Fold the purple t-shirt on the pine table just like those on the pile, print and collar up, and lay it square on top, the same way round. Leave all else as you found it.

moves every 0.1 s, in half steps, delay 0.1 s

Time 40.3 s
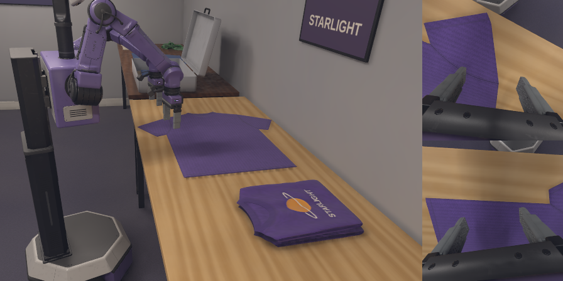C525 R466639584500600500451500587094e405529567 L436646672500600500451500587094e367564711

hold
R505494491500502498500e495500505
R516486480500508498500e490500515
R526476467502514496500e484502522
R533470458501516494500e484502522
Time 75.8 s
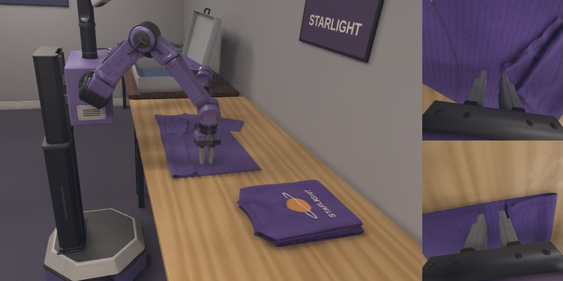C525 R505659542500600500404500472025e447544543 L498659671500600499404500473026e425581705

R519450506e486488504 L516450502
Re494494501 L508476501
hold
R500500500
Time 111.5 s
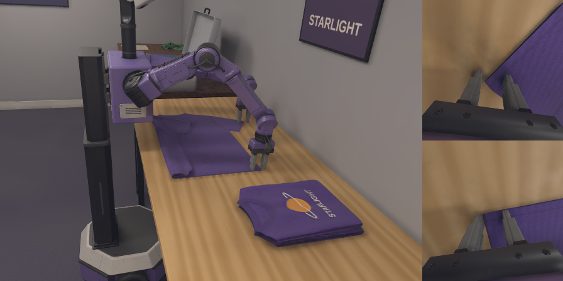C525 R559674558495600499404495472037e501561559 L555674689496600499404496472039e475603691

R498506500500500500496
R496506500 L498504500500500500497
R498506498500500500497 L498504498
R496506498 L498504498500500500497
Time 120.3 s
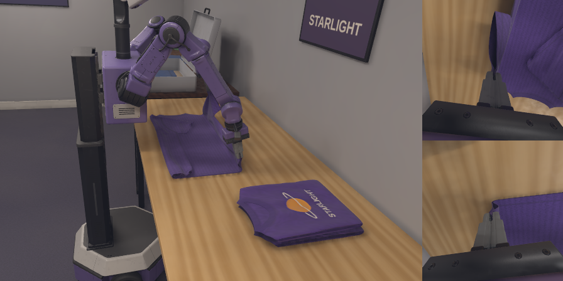C525 R538657551524597507407525474004e471539545 L506626675524597507407525474003e432557728

R533500508 L531498510 B485500500
R535500510500500498500 L535500510 B484500500
R538498512 L536500512 B483500500
R538498512 L538500512 B483500500
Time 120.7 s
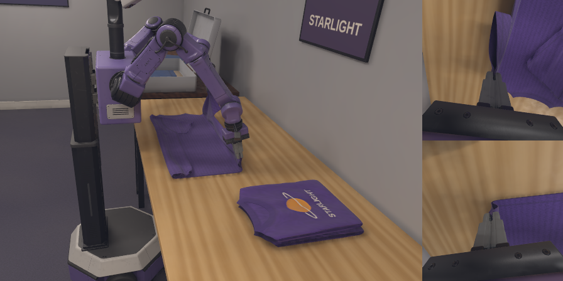C525 R538657551524597507407525474004e469541545 L505626675524597507407525474003e429558724

R538498512 L538500512 B482500500
R540500511 L540500511 B482500500
R540500511e524518513 L540500511 B481500500
R540500511e524518513 L540498511 B482500500
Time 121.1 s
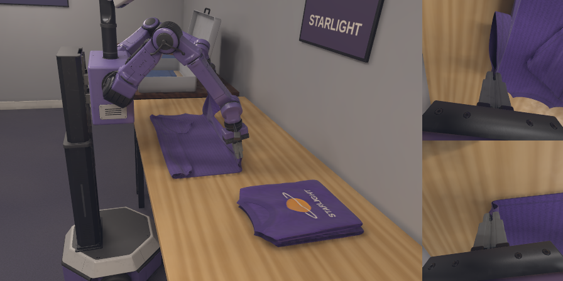C525 R538657551524597507407525474004e465544544 L505626675524597507407525474003e426559720

R540500511e522518514 L540498511 B482500500
R540498511e521520510 L540498511 B482500500
R540500511e521520510 L540500511 B482500500
R538498512e521518510 L538500512 B483500500
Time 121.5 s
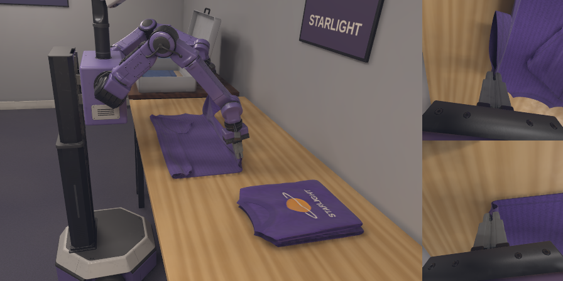C525 R538657551524597507407525474004e462547545 L506626675524597507407525474003e422560716

R535498510e521518508 L535500510 B484500500
R535500510e519520508 L535502510 B484500500
R533500510e517520508 L533500510 B484500500
R531500510e517520508 L531498508 B485500499
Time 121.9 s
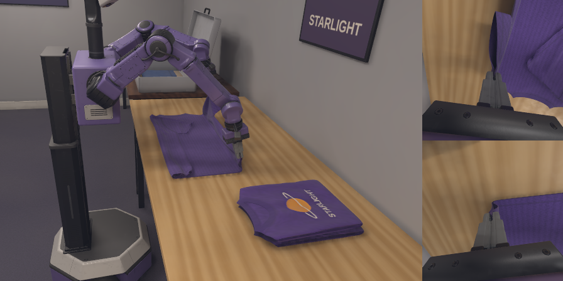C525 R538657551524597507407525474004e460550544 L506626675524597507407525474003e420562711

R529498509e515518506 L527498509 B487500499
R527500507e515516506 L527500507 B488500500
R525500507 L525500509 B489500500
R523500507 L523500507 B490500500
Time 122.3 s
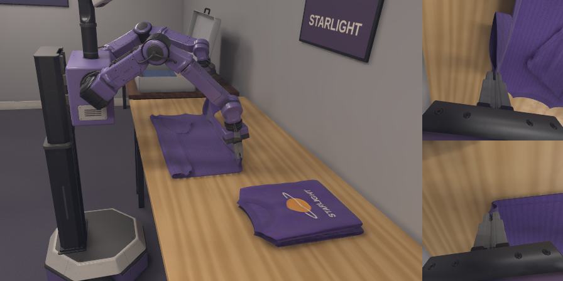C525 R538657551524597507407525474004e457554544 L506626675524597507407525474003e417564707

R519498506 L519500506 B491500500
R517500504 L517500504 B493500500
R512500503 L512500503 B494500500
R510502503 L510500503 B496500500
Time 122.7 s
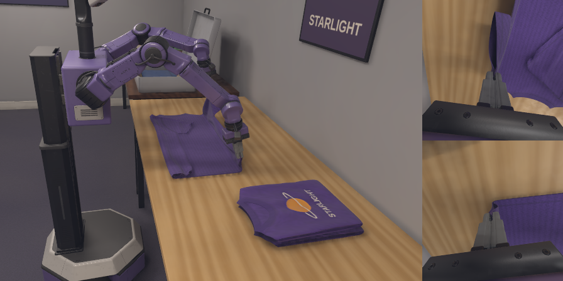C525 R538657551525597507407526474004e455556544 L506626675524597507407525474003e416565704

B497500500
R504498502
L502500502
hold
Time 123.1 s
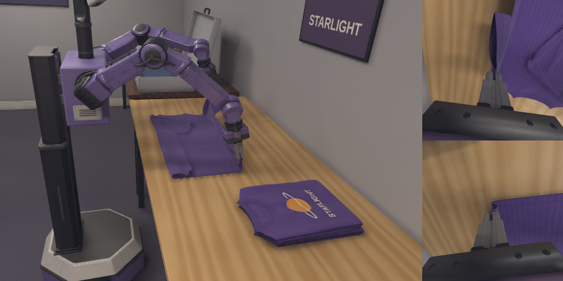C525 R538657551525597507407526474004e455557544 L506626675524597507407525474003e416565703

hold
hold
L498498500
hold
hold
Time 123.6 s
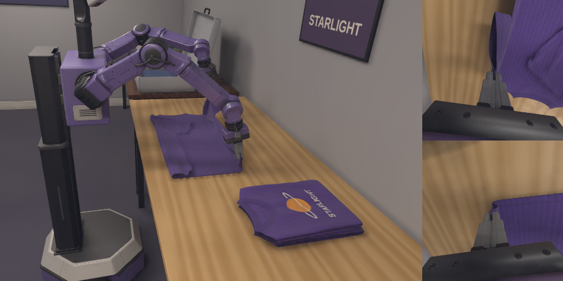C525 R538657551525597507407525474004e455557544 L506626675524597507407525474003e416565703

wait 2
R494500499501500494500 L479508494501500494500
R485500496505498487500 L458516489503500488500
R479502494504498483500 L442522485504500485500
R477500495504498481500 L438520483504500485500
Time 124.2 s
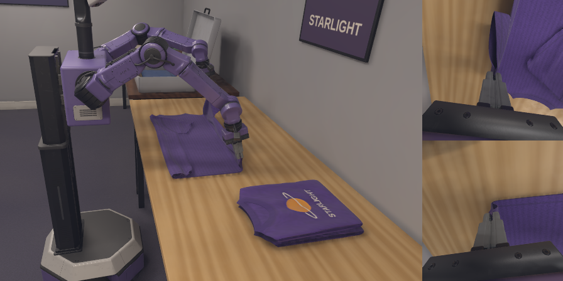C525 R538657551527596508408528474004e454556543 L504628674527596507408528474003e413564706

R479502494504500483500 L442524483505500487500
R483504494506500483500 L446528482504500485500
R483506496506500483500 L448532484505500487500
R481506496504500483500 L446532484503500488500
